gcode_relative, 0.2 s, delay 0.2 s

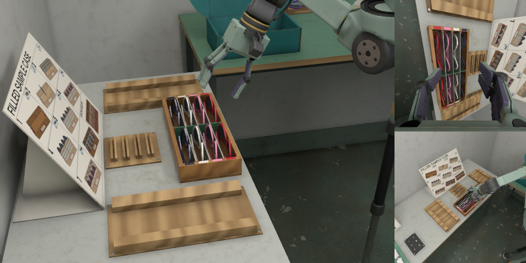R 620 150 187, 47 13 -87, 85 22 49, 76. Base. Camera 583 1171 693, 8 -85 -52, -100 -7 -3

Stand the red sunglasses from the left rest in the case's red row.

G91 G1 X-0.8 Y-0.1 Z0.1 A0.0 B-0.3 C-0.4 S119.7
